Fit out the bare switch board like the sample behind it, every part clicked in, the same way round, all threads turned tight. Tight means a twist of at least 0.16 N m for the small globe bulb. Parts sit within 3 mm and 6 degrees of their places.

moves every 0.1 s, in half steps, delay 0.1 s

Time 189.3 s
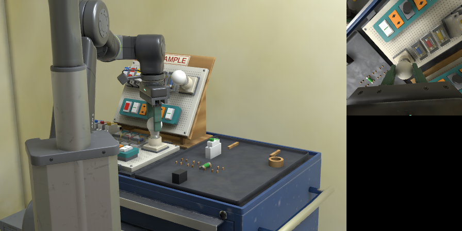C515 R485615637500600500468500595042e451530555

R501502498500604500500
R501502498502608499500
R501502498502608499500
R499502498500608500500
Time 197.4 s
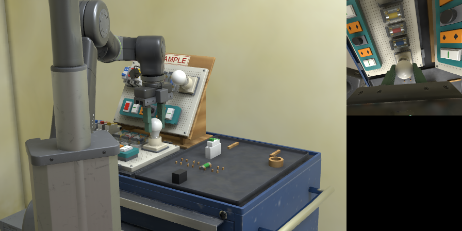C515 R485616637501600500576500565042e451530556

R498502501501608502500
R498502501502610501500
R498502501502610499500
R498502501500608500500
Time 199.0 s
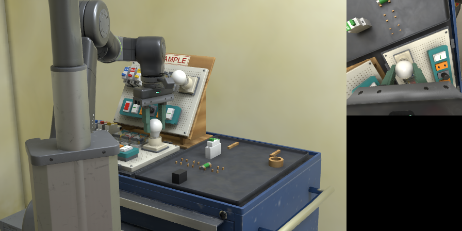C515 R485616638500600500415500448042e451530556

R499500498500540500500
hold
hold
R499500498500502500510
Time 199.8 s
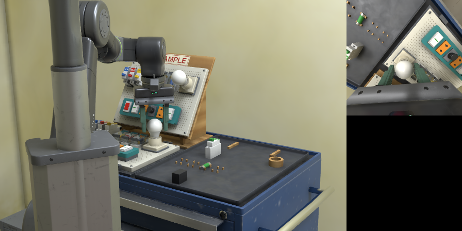C515 R485617638500600500401500484052e451530556

R497498497502454499500
R499498498500414500500
R499498498499396498500
R499498498499394498500
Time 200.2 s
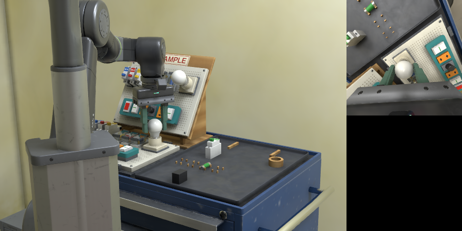C515 R485617638500600500413500451048e451530556

R497496497500394500500
R499498498500392500500
R499498498500392500500
R499498496500394500500
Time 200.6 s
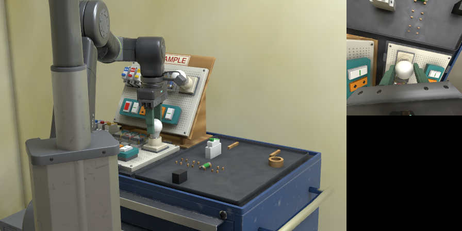C515 R485617638500600500476501403048e451530556

R499498496500394500500
R499498498500392500500
R498498499499392498500
R497498497499394498500
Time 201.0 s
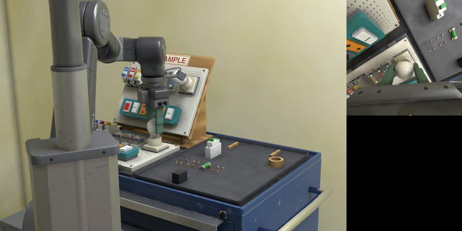C515 R485617638500600500555500417048e451530556

R497498497500394500500
R499498498500392500500
R499498498500392500500
R499498496499394498500
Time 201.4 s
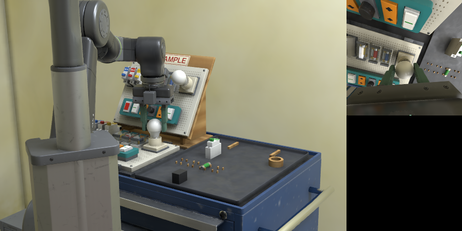C515 R485617638500600500599500484048e451530556

R499498496499394498500
R499498498500392500500
R499498498500392500500
R499498498500394500500
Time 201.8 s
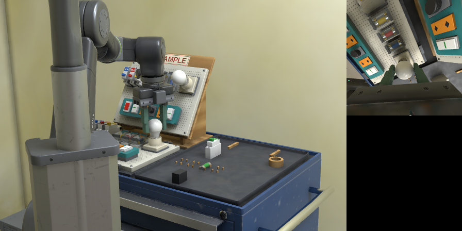C515 R485617638500600500585500553048e451530556

R497496497500394500500
R497498497499394498500
R497498497499392498500
R499498498500400500500
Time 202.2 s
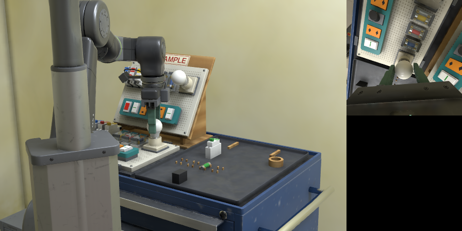C515 R485616638500600500508500600048e451530556

R499498498500440500500
R499498498500480500500
hold
hold
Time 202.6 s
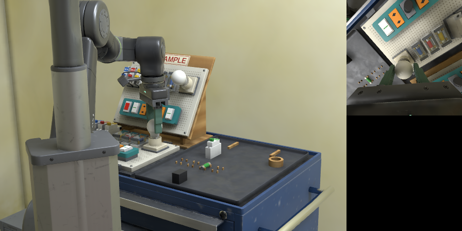C515 R485616638500600500461500592048e451530556

R499498496500500500497
hold
hold
hold
R498498499502500499497
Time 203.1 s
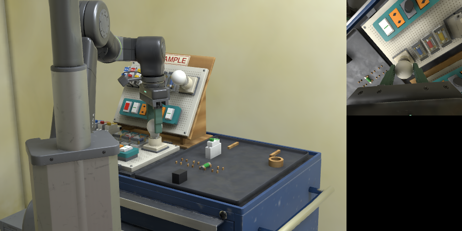C515 R485616638500600500461500592045e451530556

hold
R498498499500500500497
hold
hold
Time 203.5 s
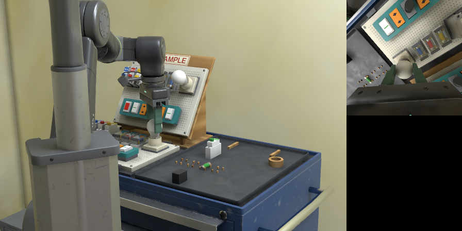C515 R485616638500600500461500592042e451530556

R498500499
R498502499500508500500
R498502499500544500500
R498502499500582500500
R498502499500600500500
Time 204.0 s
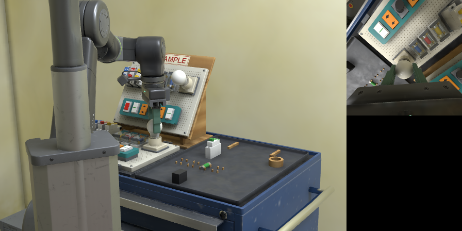C515 R485616637501600500483500599042e451530556

R498502499500604500500
R498502499500604500500
R498502499502604499500
R498502499502604499500
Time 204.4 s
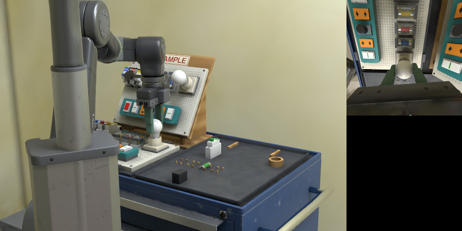C515 R485616637501600500549500587042e451530556

R498502499500604500500
R498502499501604502500
R498502499502604499500
R498502499500604500500
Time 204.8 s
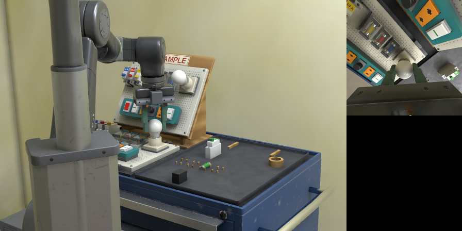C515 R485617637500600500599500516042e451530556

R498502499501604502500
R498502499502604499500
R498502499502604499500
R499502498501602502500
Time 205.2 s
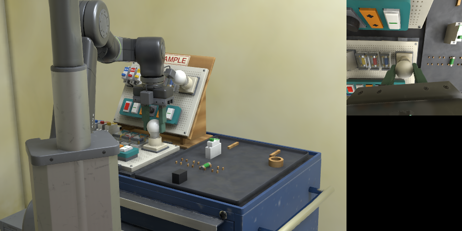C515 R485617637501600500586499450042e451530556

R499502498501602502500
R499502498500604500500
R499502498502600499500
R499502498502574499500
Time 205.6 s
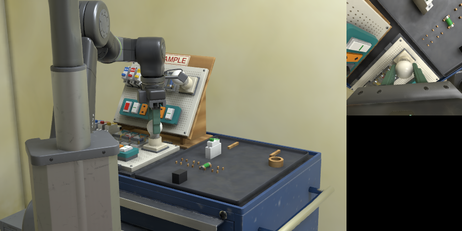C515 R485617637500600500517500401042e451530556

R499502498500548500500
R499502498500536500500
R499502498502534499500
R499502498502534499500
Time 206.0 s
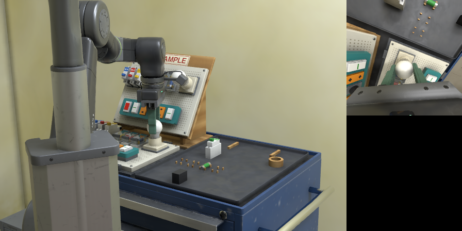C515 R485617637500600500480500402042e451530556

R499502498500534500500
R499502498500536500500
R499502498500536500500
R499500498500536500500
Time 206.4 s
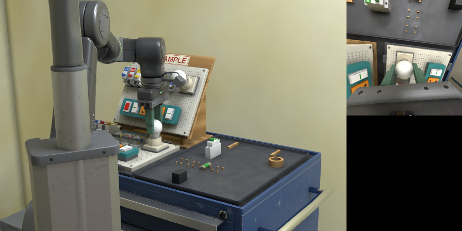C515 R485617637500600500456500410042e451530556

R499500498502536499500
R499500498502534499500
R499500498500534500500
R499500498500534500500
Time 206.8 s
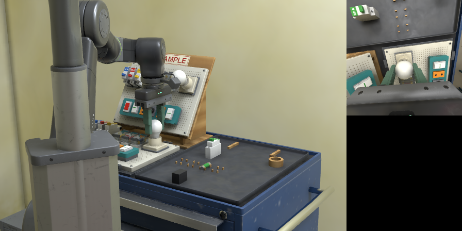C515 R485617637500600500435500424042e451530556

R498500499500534500500
R498500499502536499500
R499498498502536499500
R499498498500534500508
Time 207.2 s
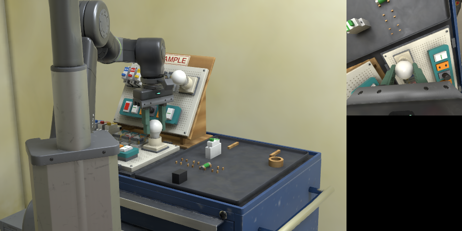C515 R485617638500600501418501443043e451530556

R499498498500534500500
R499498498500534500500
R499498498502534499508
R499498498502536499500
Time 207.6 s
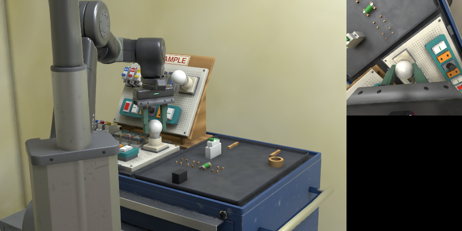C515 R485617637500600500406500465043e451530556

R499498498500532500500
R499498498500520500500
hold
hold
